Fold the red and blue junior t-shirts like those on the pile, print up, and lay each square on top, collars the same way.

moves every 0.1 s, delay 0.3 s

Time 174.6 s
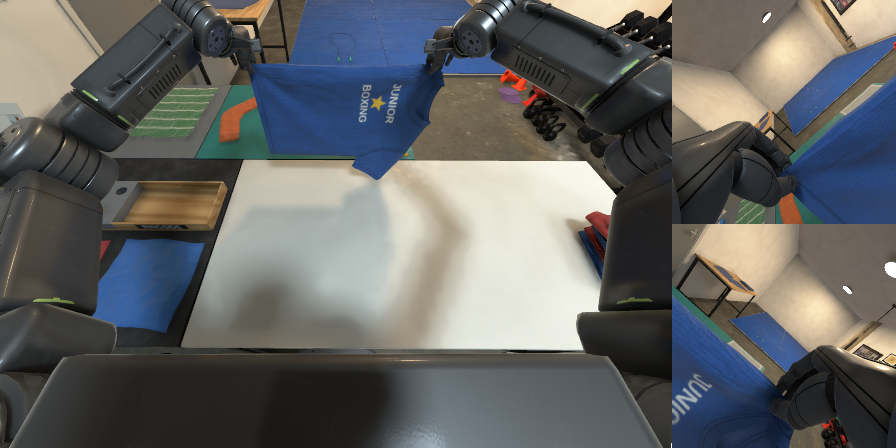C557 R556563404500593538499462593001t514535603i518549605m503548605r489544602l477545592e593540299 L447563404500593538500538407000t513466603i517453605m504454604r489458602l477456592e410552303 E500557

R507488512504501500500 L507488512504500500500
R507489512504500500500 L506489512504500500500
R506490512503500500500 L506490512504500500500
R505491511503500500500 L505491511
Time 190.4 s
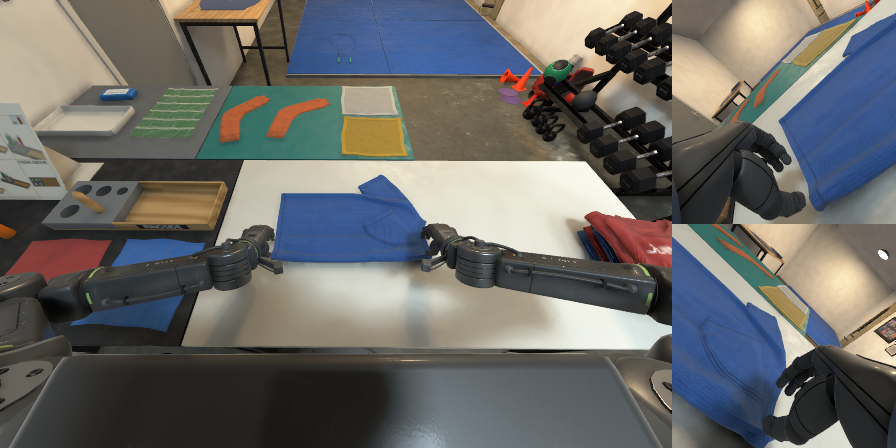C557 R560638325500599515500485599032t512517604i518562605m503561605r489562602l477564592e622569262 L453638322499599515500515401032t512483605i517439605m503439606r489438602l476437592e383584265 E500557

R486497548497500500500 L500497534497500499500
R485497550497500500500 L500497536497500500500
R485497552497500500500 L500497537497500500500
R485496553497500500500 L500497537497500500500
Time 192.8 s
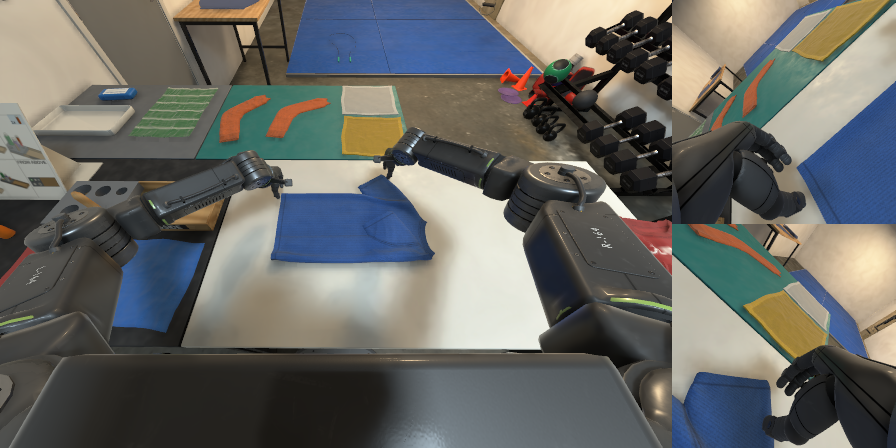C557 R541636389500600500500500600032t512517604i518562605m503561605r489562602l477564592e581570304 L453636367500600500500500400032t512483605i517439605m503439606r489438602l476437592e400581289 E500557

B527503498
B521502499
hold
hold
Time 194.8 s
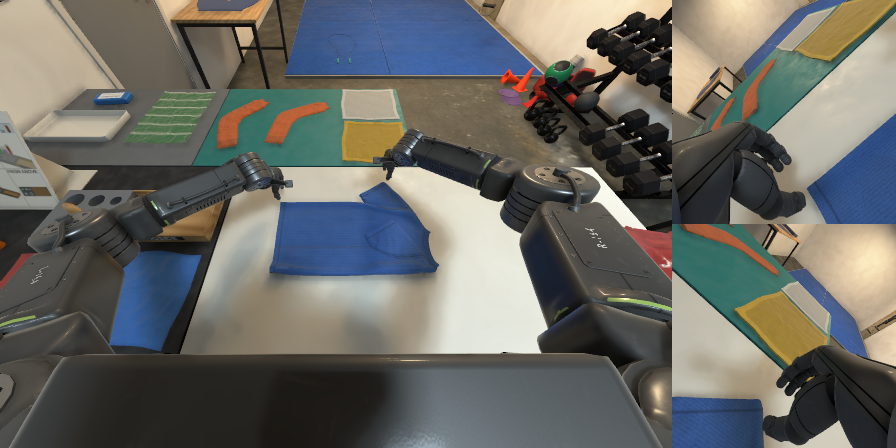C557 R541638390500600499500501600032t512517604i518562605m503561605r489562602l477564592e579572305 L453638368500600499500499400032t512483605i517439605m503439606r489438602l476437592e401582290 E500557

R499516502499500500500 L501517500
R499517502 L501516500
R500517501499500500500 L500516500499499500500
R500516500 L501515500
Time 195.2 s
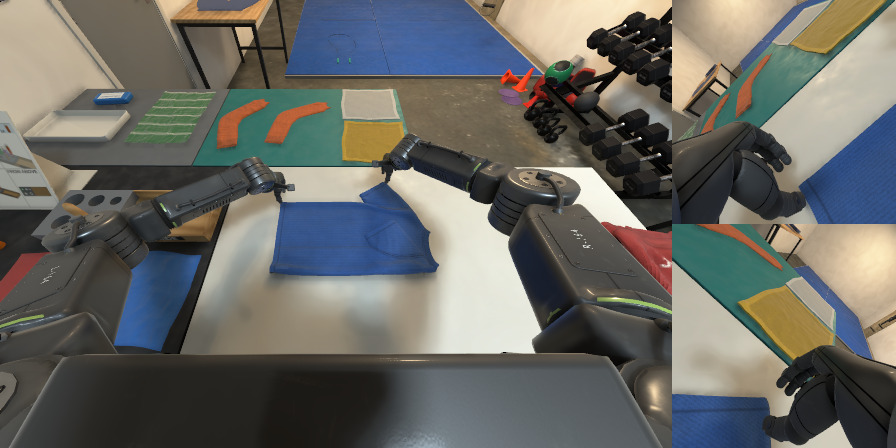C557 R541644391500600498499502600032t512517604i518561605m503561605r489561602l477564592e575575305 L454644368500600497500497400032t512483605i517439605m503439606r489438602l476437592e403584290 E500557

R500514500 L500515500
R500513499 L501513499
R500512499 L500512499
R500510498 L500510498
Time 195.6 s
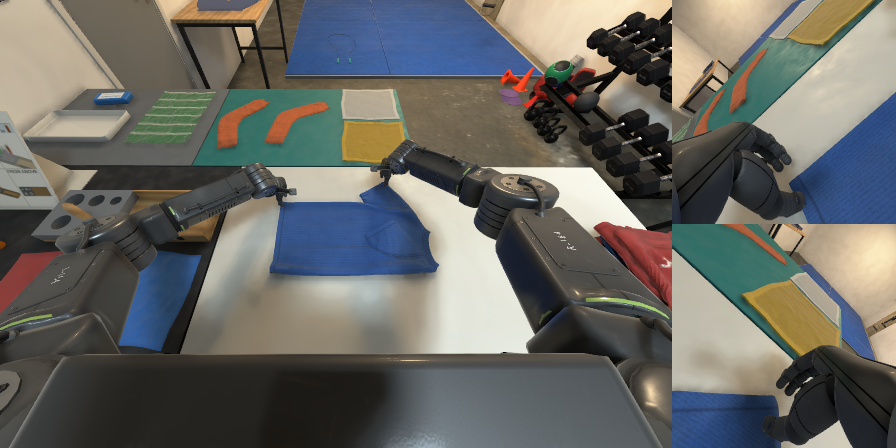C557 R541650392500600497499503600031t512517604i518561605m503561605r489561602l477564592e571578305 L454649369500600496501496400032t512483605i517439605m503439606r489438602l476437592e406586290 E500557

R500509498 L500509499
R501507498 L500507499
R500505498 L501505499
hold
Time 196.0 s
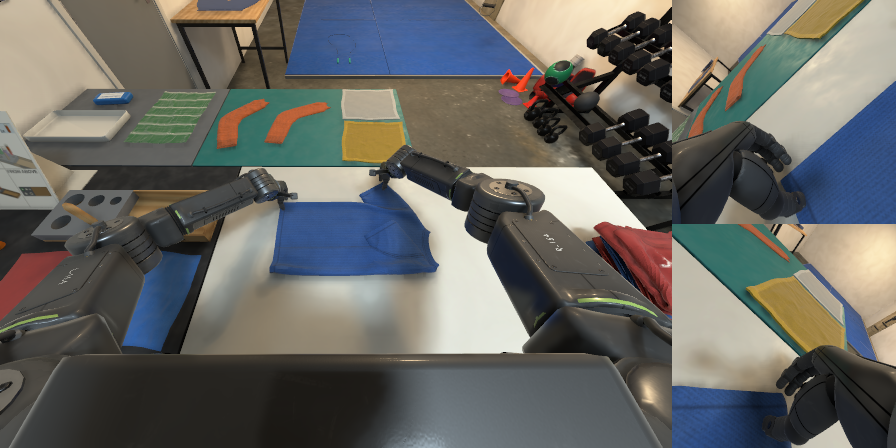C557 R541654392500600497499503600031t512517604i518561605m503561605r489561602l477564592e569580305 L454653369500600496501496400032t512483605i517439605m503439606r489438602l476437592e407588290 E500557

hold
hold
Rt500502500i500499500m500498500r500499500l500498500 Lt501499500r500503500l500502500
R500502497t501504500m500499500r500495500l500494500 L500501498t501494499i500503500m500502500r500506500l500506500
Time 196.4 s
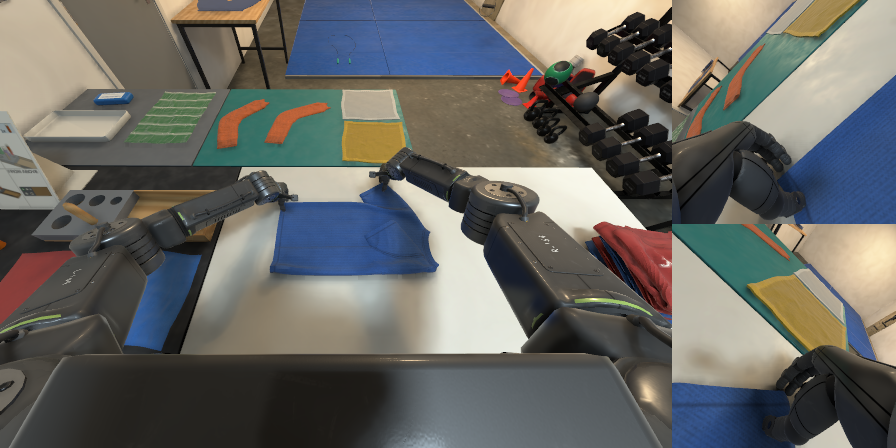C557 R541654392500600497500503600031t512517604i518561605m503561605r489561602l477564592e568581306 L454655369500600497501497400032t512483605i517438605m503439605r489438602l476437592e407589291 E500557

R500502496t501509499i500496500m500498500 Lt501490498i500505499m500503499r500506500
Rt501512497i500494499m500498499r500496500 L500501497
R500502496t501511497i500493499m500497499r500497500l501498500 L500501497t501491498i500506499m500503499r500503500l501503500
R500502496499500500500t501508498m500497499l500498500 L500501497t500493499
R500501495i499496500r500498500l500498500 L500501497t500494499i500504500m500503500r500502500
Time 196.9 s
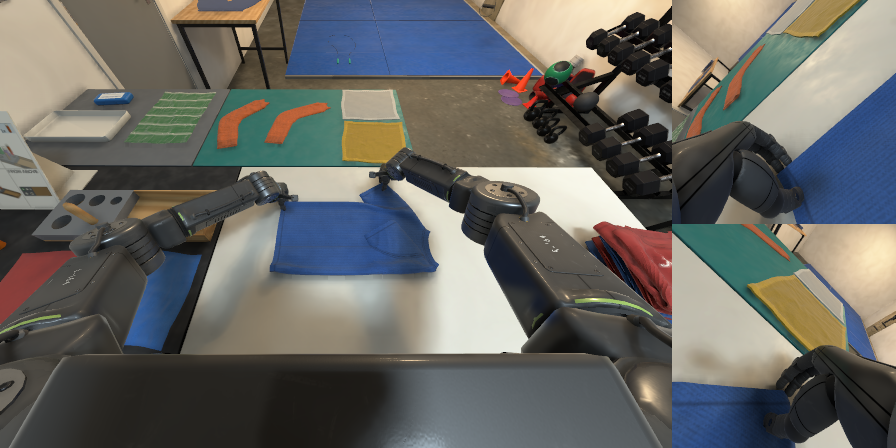C557 R541654392500600497499503600023t513524603i518559605m503559605r489557602l476558592e568581306 L454655369500600496501496400021t513475603i517442605m503441605r489444602l476442592e407589290 E500557

Rm500498500r500498500l500498500 L500500496i500503500r500502500l500502500
R501501495t500502500i500497500m500498500r500498500l500498500 Lt500496499i500504499m500503500r500503500l500503500
Rt500502500i500497499m500498500r500498500l500497500 L500500496499500500500m500503500
R501501496499500499500t500502500i500496499m500498500r500498500 L500500497t500497500i500503500r500502500l500502500
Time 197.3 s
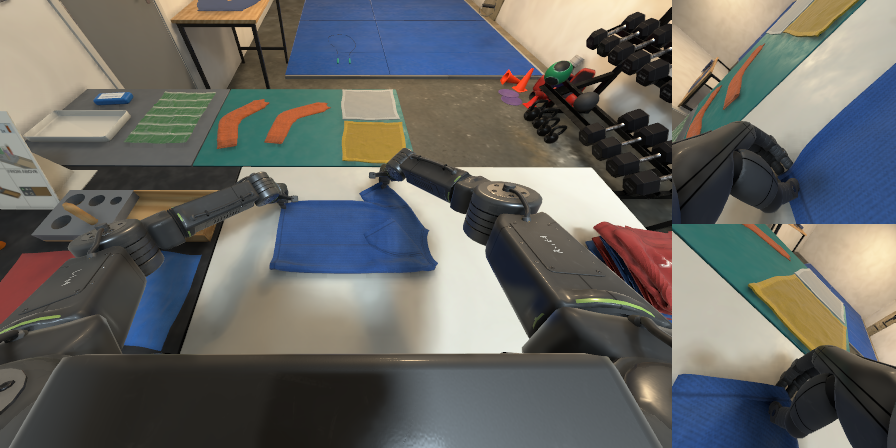C557 R540655391499600497500503600012t514531602i517554604m503557604r489554602l477556592e569581305 L454655368500600497501497400011t513469602i517446605m503444604r489446602l477444592e407589290 E500557

R501501496t500502500r500498500 L500500497m500502500r500502500l500502500
R500500495m500498500l500499500 L500500497t500497500i500503500m500502500r500502500
Rt500502499i500498500r500498500l500498500 Lt500497499i500504499m500503500r500503500l500503500
R500500496m500498500 L500500497t500497499
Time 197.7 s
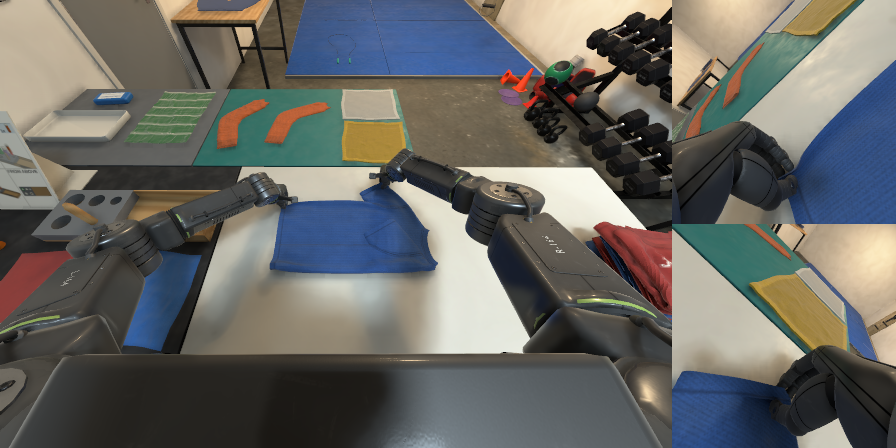C557 R541655390500600496500504600007t514533602i517551603m504554604r489552602l476553592e570581305 L454655367500600496501496400005t514466602i517449604m504447604r489449602l477447592e406589289 E500557

R500500496 L500500497t500497499i500503499m500502500r500502500l500502500
R500500496499500500500t500501500r500499500 L500500497
R500500495i500499500m500499500 L500500497499501500500m500501500r500501500l500501500
Rl501499500 L501500497i500503499
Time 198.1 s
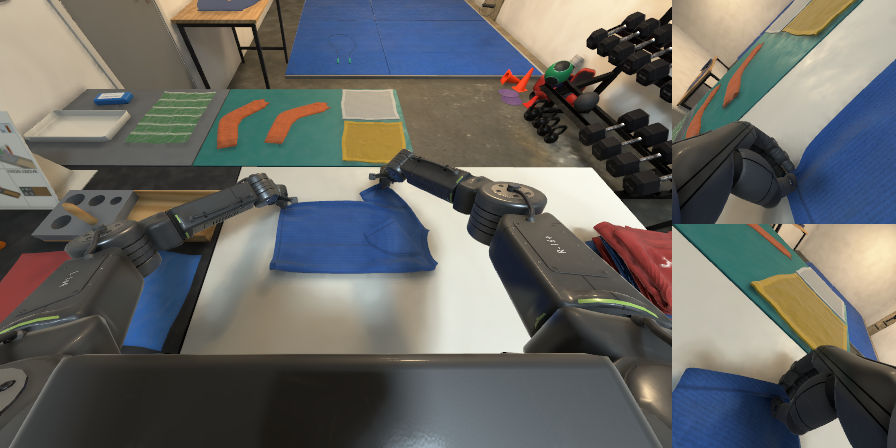C557 R541655390500600496500504600004t514535601i517549603m504552604r489550602l476551592e570581305 L454655366500600496501496400001t514464602i517451604m504450604r489452602l477450592e406589289 E500557

R501500496t500501500i500498500r500499500 L500500497t500497499r500501500l500501500
R501500496t500502500m500499500 L500500497
R501500496 L500500497m500501499
Ri500498500r500499500l500499500
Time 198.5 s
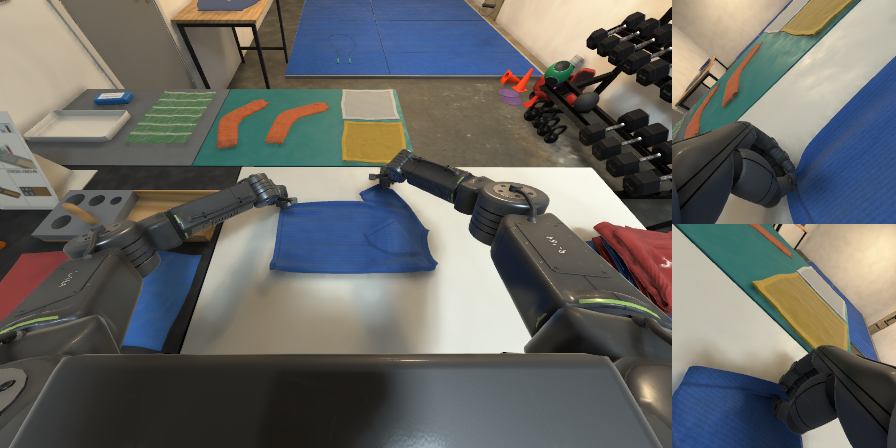C557 R541655389500600495500505600003t514535601i517549604m504552604r489549602l477551592e571580305 L454655366500600495500495400000t513464602i517451604m504450604r489453602l477451592e406589289 E500557

Rt500502499m500498500 Lm500501500
Ri500497499r500499500l500499500
Rt500503499r500499500l500499500
R500498495r500499500 L500498498i500504500m500501500
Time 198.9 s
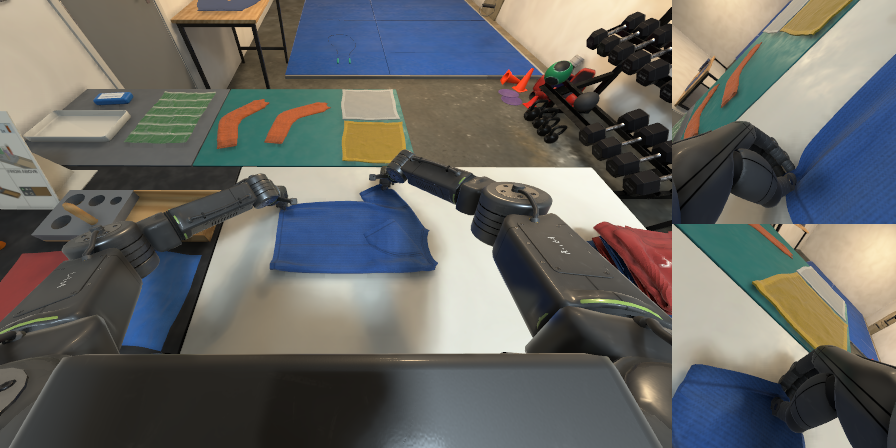C557 R541655389500600495500505600001t514536601i517549604m504550604r489548602l477549592e572580304 L454655365500600495500495400000t513463602i517451604m504451604r489453602l477452592e405589289 E500557

R500495492501500500500 L500497496502500500500
R500490490502500500500e515492498 L500494494503499500500i500504499r500501500l500501500e495497499
R500487488503500500500l500499500e519490496 L501492493504500500500t500496499i500504499m500502500
R500484486504500500500m500499500e521490495 L501490492504500500500
R501484484504500500500e522492494 L500491492504500500500r500501500l500501500
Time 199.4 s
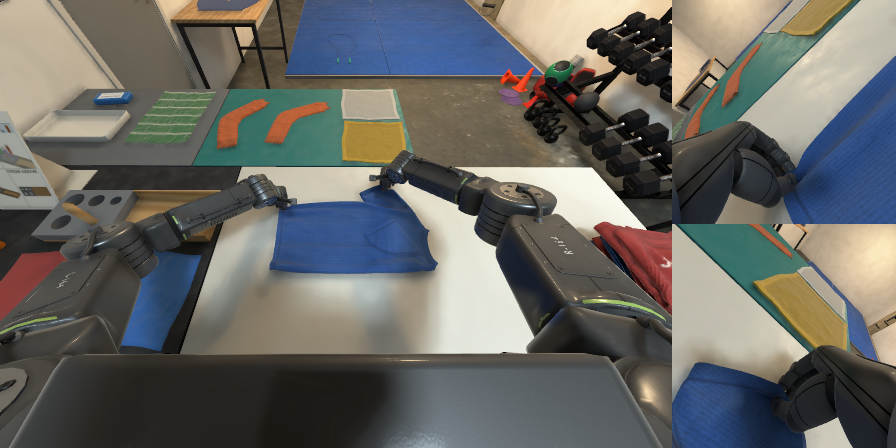C557 R541654387500600496500504600001t514536601i517549604m504550604r489547602l477549592e575579304 L454654364500600496500496400000t513464602i518452605m504451604r489454602l477452592e404589288 E500557

R501483485504500500500 L500491492504500500500t500495498i499505498r500501500l500501500
R500485485503500500500i500497499r500499500 L500491493505500500500m500502499r500502500
R500487487503500500500 L500492493l500501500
R500489490 L500494494503500500500
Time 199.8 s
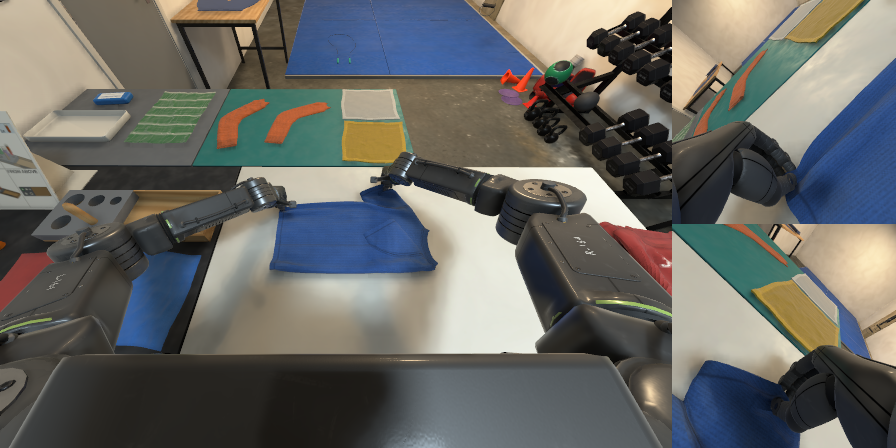C557 R541648383500600501500499600000t514536602i517549604m504549604r489547602l477548592e582576302 L454651362500600501501501400000t513463602i518452605m503452605r489455602l477453592e401588286 E500557

R500492493
L500498498
Lt501495499
hold
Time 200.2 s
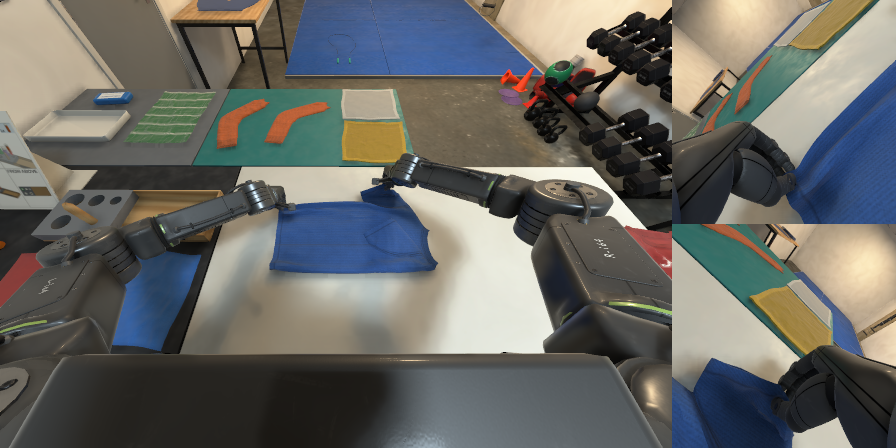C557 R541645380500600503500497600000t514536602i518549604m504549604r489546602l477548592e587575300 L454649361500600505501505400000t513463602i517452605m503453604r489456602l477454592e400588285 E500557

hold
hold
Lt501495498l500501500
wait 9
R500497497501500501500 L500498498501500500500
R500494495502500501500 L500497497502500500500
R500490492503500500500 L500496497503500500500
R500488491 L500496496503500500500
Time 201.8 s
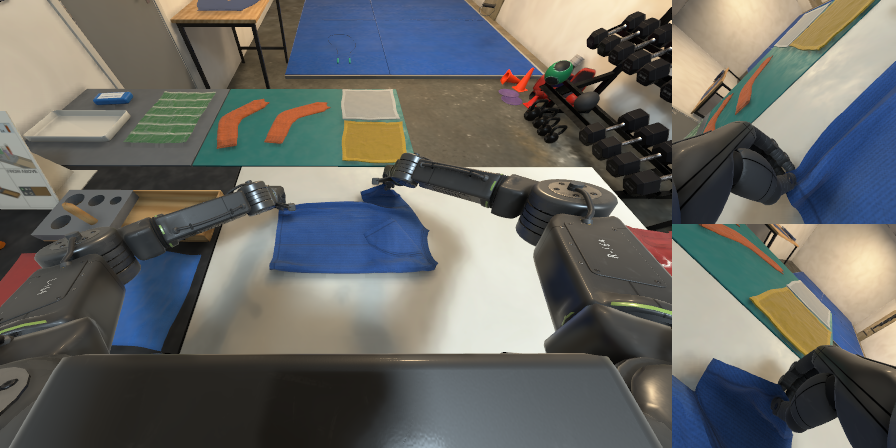C557 R541644379500600503500497600000t514536602i518549604m504549604r489546602l477548592e587575300 L454649361500600505501505400000t513463602i517451605m503453604r489456602l476455592e399587285 E500557

R501487490503500500500 L500496496504500500500
R500486489503500500500 L500496496504500500500
R500486487504499500500 L500496495504500500500
R500485486504500500500 L500495495505500500500
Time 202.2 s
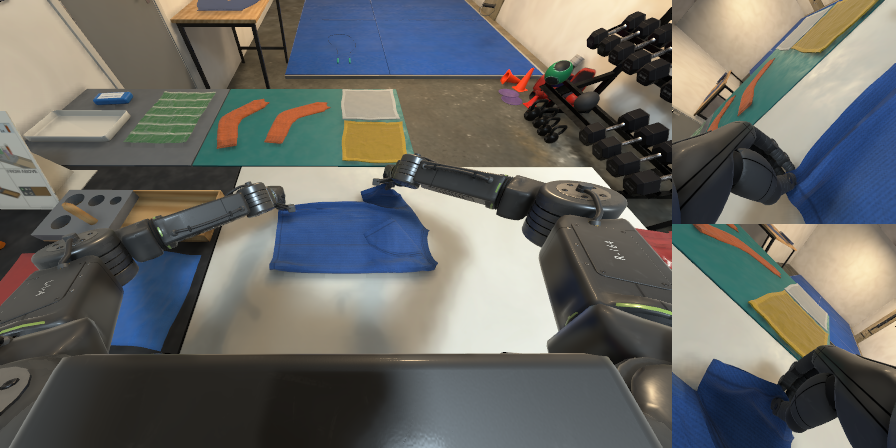C557 R541642377500600506500494600000t514536602i518549604m504549604r489546602l477548592e591574299 L454648360500600508501508400000t513463602i517451605m503453604r489456602l476455592e398588284 E500557

R500485485504500500500 L500495494505500500500
R500484484504500500500 L500495494505500500500
R500484484504500500500 L500495494505500500500
R500484483505500500500e512494492 L501495494505500500500
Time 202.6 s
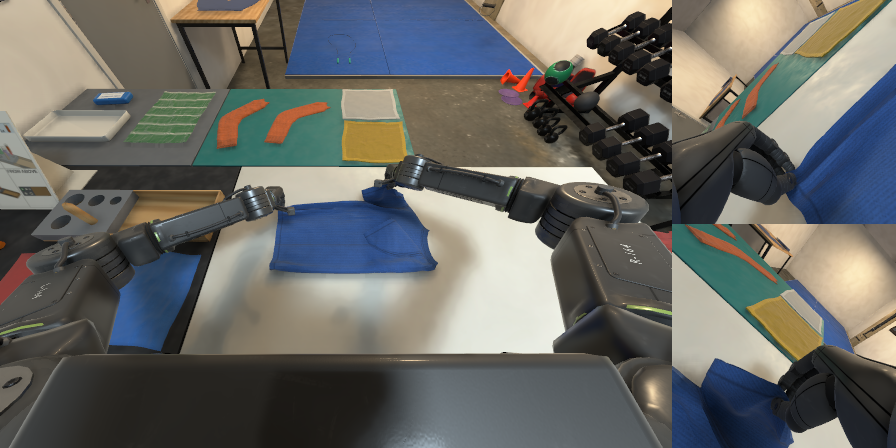C557 R541637374500599510499490599000t514536602i518549604m504549604r489546602l477548592e595572296 L454647359500599513501513401000t513463602i517451605m503453604r489456602l476455592e397588282 E500557

R500485482505500500500 L501496493506500500500
R500486480505500500500 L500496493506500500500
R500486480505500500500 L500497492506500500500
R500486479506500500500 L500496493506500500500
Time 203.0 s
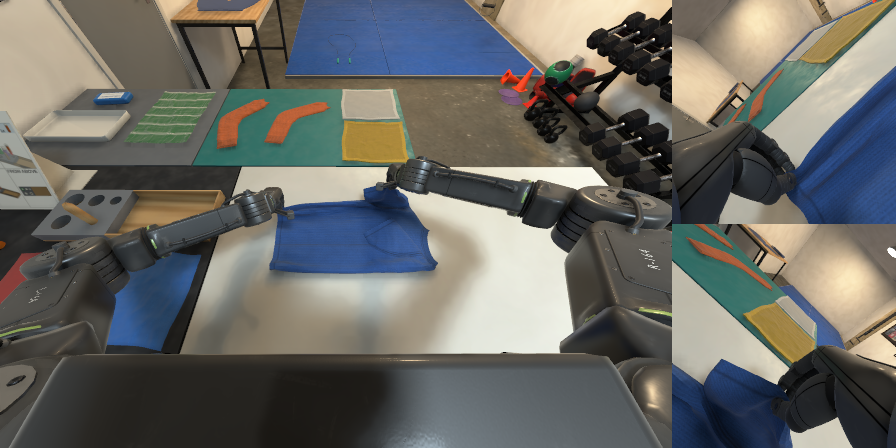C557 R541632369500599515500485599000t514536602i518549604m504549604r489546602l477548592e599571293 L454645358500598518501518402000t513463602i517451605m503453604r489456602l476455592e396589280 E500557

R500486479506500500500 L500496492506500500500
R500487478506500500500 L500496492506500500500
R500489477506500500500 L500497492506500500500
R500491477506500500500 L500498492506500500500
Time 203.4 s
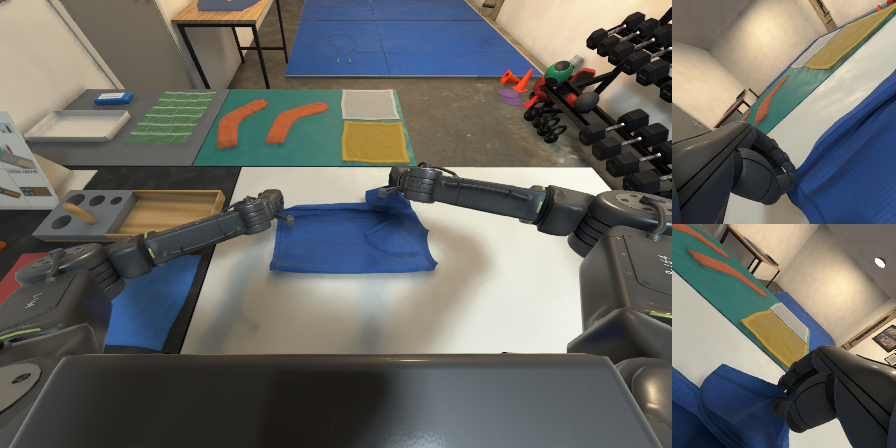C557 R541628363500598522499478598000t514536602i518549604m504549604r489546602l477548592e604571289 L454645356500597525501525403000t513463602i517451605m503453604r489456602l476455592e394590277 E500557

R500494476506500500500 L500499492506500500500
R500497476506500500500e509503489 L500499491506500500500
R500503474506499500500e508504489 L500501490506500500500
R500507474506500500500e507507489 L500501490507500500500
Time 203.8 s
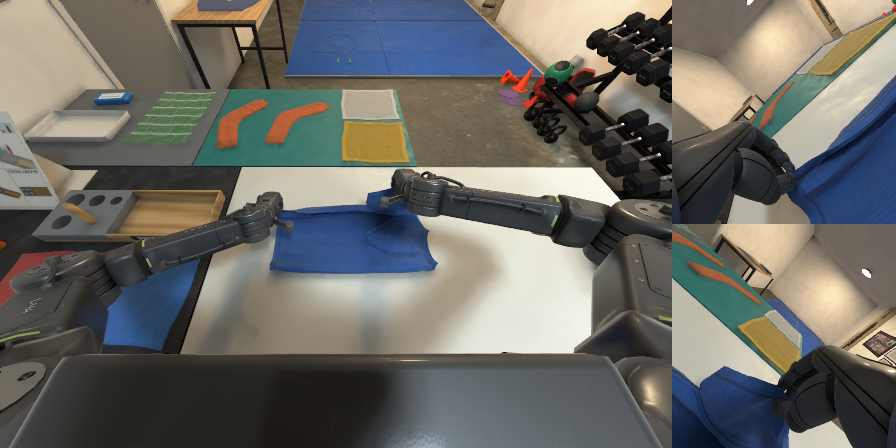C557 R541624356500596529500471596000t514536602i518549604m504549604r489546602l477548592e607571285 L454644354500595531501531405000t513463602i517451605m503453604r489456602l476455592e393591275 E500557

R500511473507500500500e505510489 L500503490507500500500
R500514473507500500500 L500504490506500500500
R500516473507500500500 L500505490506500500500
R500518474507500500500 L500505490506500500500
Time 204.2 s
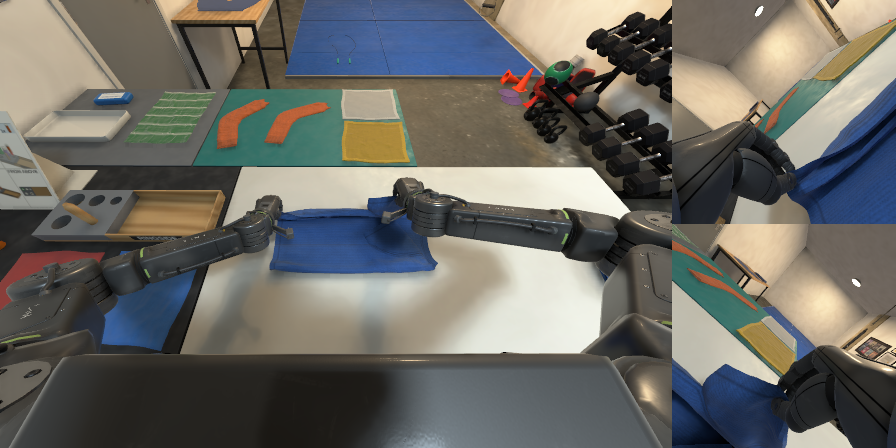C557 R541625348500594535499465594000t514536602i518549604m504549604r489546602l477548592e610573282 L454644351500592538501538408000t513463602i517451605m503453604r489456602l476455592e392593272 E500557

R499518475506500500500 L500505491506500500500
R500518476506500500500 L500505491505500500500
R500517477506500501500 L500505492505500500500
R500517478505500500500 L500505492505500500500
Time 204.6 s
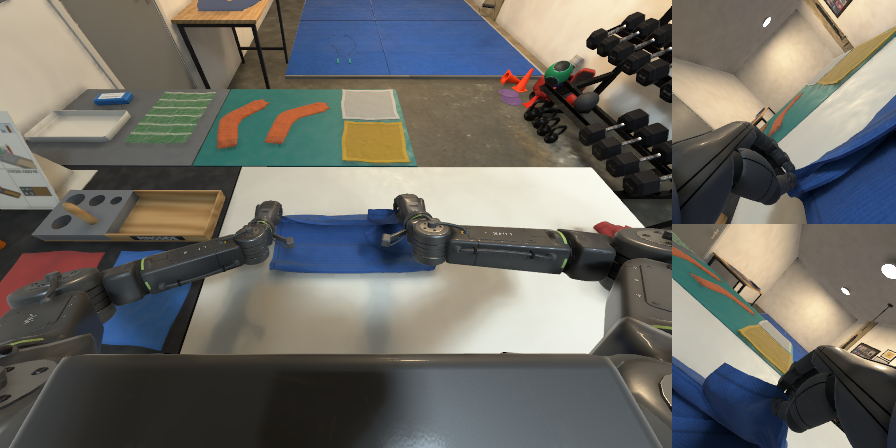C557 R541630340500590543499457590000t514536601i518549604m504549604r489546602l477548592e611578278 L454645349500590544501544410000t513463602i517451605m503453604r489456602l476455592e392595269 E500557

R500517479505500500500 L500505493505500500500
R499517480505500500500e499517487 L500505493504500500500
R500517481505500500500e499520483 L500505493504500500500
R500516483504500500500e499521481 L500505494504500500500e501502498
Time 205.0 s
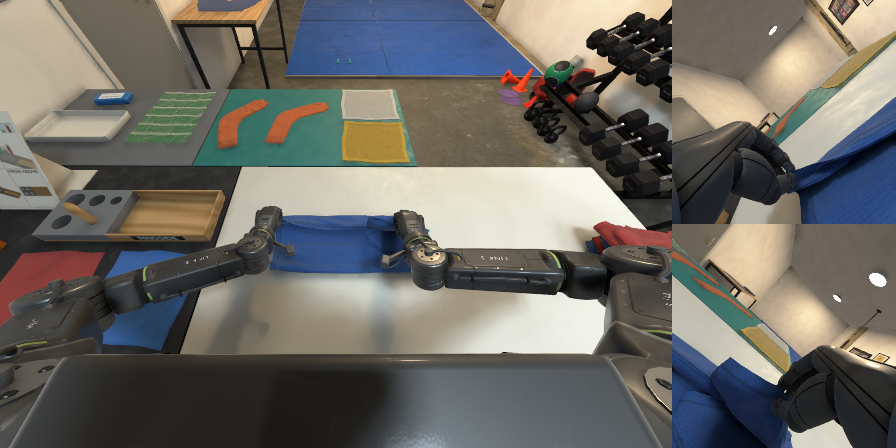C557 R541636333500588548500452588000t514536601i518549604m504549604r489546602l477548592e611583274 L454647346500587549501549413000t513463602i517451605m503453604r489456602l476455592e392597266 E500557

R500516484504500500500e499520481 L500504494504500500500
R500515485504500500500e498518481 L500504495503500500500
R500514487e498516483 L500504495503500500500
R500513488503500500500e498513485 L499504496
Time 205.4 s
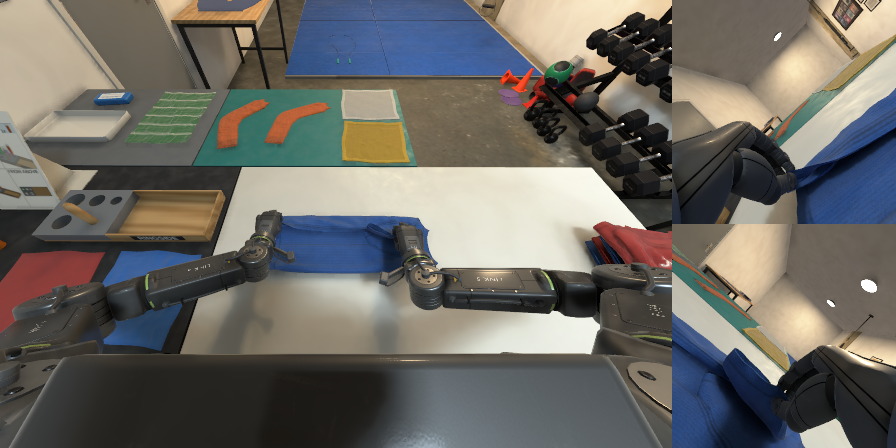C557 R541641327500585553500447585000t514536601i518549604m504549604r490546602l477548592e610589269 L454649345500585553500553415000t513463602i517451605m503453604r489456602l476455592e392598265 E500557

R500511490503500500500e498511488 L499503496502500500500
R500510491e498509490 L500502497502500500500
R500506494
R500503496
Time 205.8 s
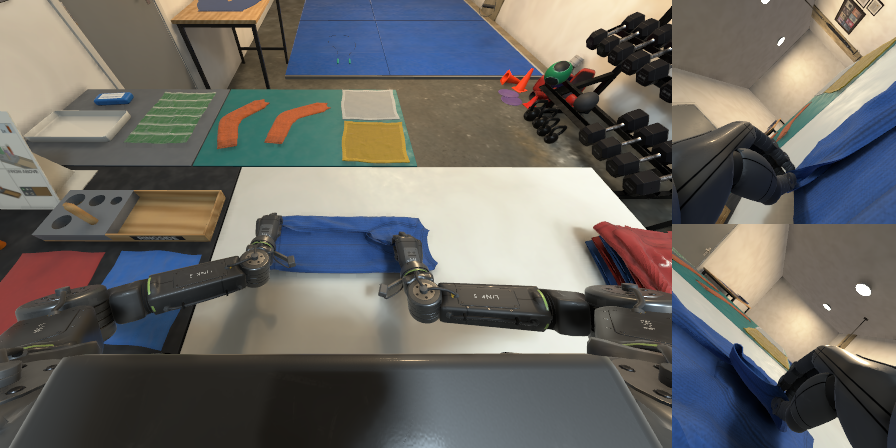C557 R541646323500583556500444583000t514536601i518549604m504549604r490546602l477548592e610594263 L454650343500583556500556417000t513463602i517451605m503453604r489456602l476455592e392599264 E500557

L500500499
hold
hold
hold
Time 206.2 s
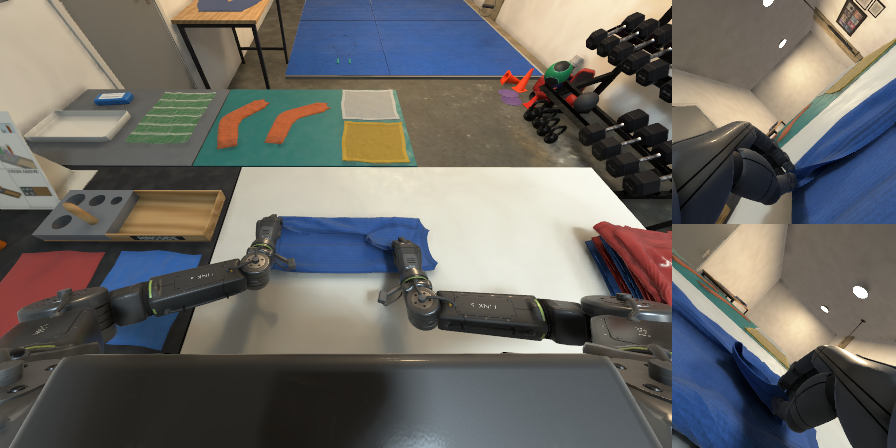C557 R541648322500582557500443582000t514536601i518549604m504549604r490546602l477548592e609596262 L454651343500582557500557418000t513463602i517451605m503453604r489456602l476455592e393599264 E500557

hold
L500499499499500500500t501496499l500499500
R500499499499500500500e501501496 L500499499498500500500t500502500i500502499m500499500r500496500l500496500
R500498499498500500500t500500501i500498500r500502500l500501500e502501494 L500498499498500500500t500508502i501498501m500497501r500493500l501495500
R500498498497500500500t499493502i500503501m500503501r500506500l500506500e502502493 L500498498497500500500t500510502i501497501m500496501r500492500l500493500
R500498498497500500500t499489503i500505501m500505501r500508500l500508500e502501493 L500498498497500500500t500512502i501494501m500494501r500492500l500494500
R500498498497500500500t499490502m500504501l500506500e502501494 L500498498497500500500t500505501i500498500m500497500r500497500
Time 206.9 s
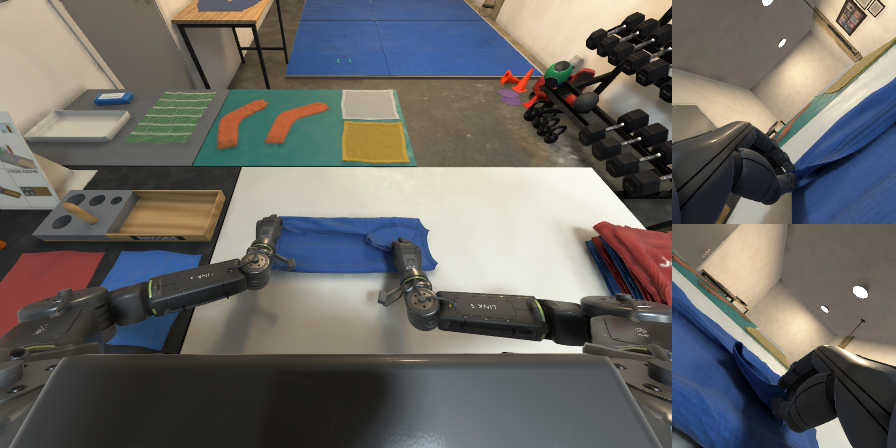C557 R541648322500582557500443582000t514536601i518549604m504549604r490546602l477548592e610596261 L454651343500583556500556417000t513464603i517452605m503452604r489455602l476453592e393599264 E500557

R500498498497500500500t500490501i500507500m500506500r500507500l500507500 L500498499497500500500t500507500i500494500m500494500r500494500l500493500
R500498498497500500500t500494500i500505500 L500499499497500500500l500494500
R500498499496500500500t500496500 L500499498496500500500
R500500498496500500500 L500500497495500500500
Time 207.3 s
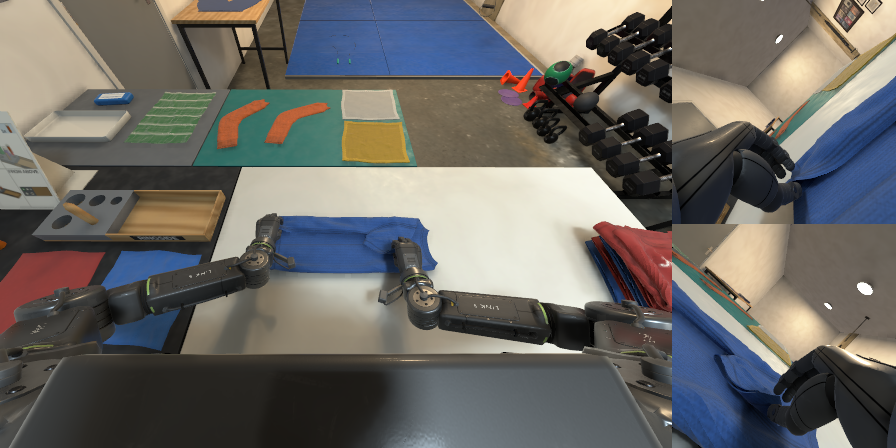C557 R541648321500584554500446584015t513526604i518553605m504553605r489554602l477555592e610596259 L454651343500585553501553415015t513475605i518447606m503447605r489447602l477446592e392598265 E500557

R500500497495500500500 L500500497494500500500
R500501496494500500500 L500501496492500500500
R500500496492500500500 L500500496491500500500
R500501496491500500500 L500501496490500500500
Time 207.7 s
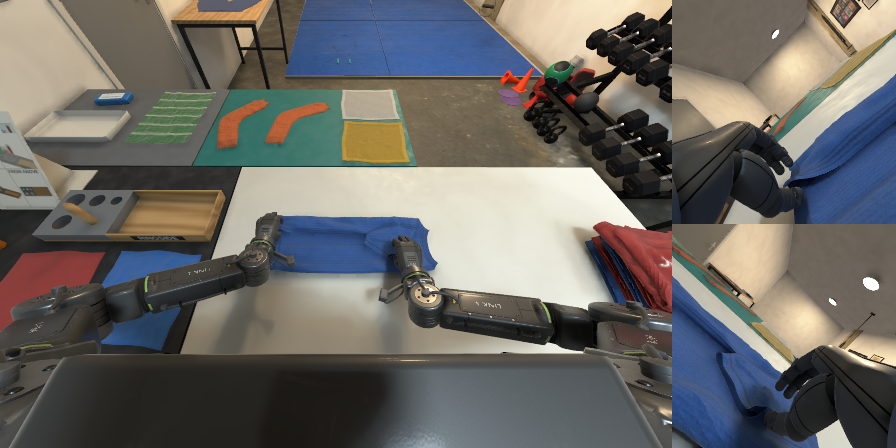C557 R541648321500587550500450587024t513521604i518558605m504557605r489558602l477559592e610596259 L454651342500587549500549413024t513479604i518443606m503443605r489442602l477441592e392597265 E500557

R500501495491500500500 L500501495490500500500
R500501495491500500500 L500501494489500500500
R500500494490500500500 L500500493489500500500
R500500493490500500500 L500499493489500500500
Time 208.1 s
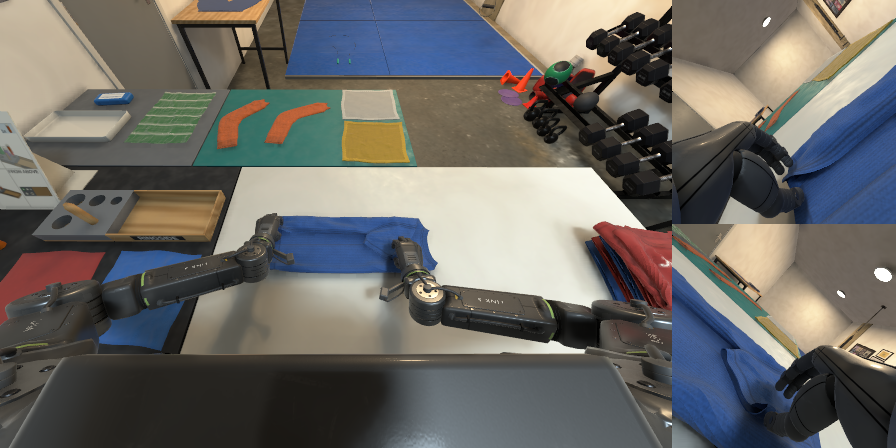C557 R541648319500591542500458591024t513521604i518558605m504557605r489558602l477559592e611594260 L454651341500592540501540408024t513479604i518442606m503442605r489442602l477441592e391596266 E500557

R500499492490500500500 L500499492489500500500
R500499490490500500500 L499499491489500500500
R500499488490500500500 L499499489489500500500
R500499488490500500500 L500499489490500500500
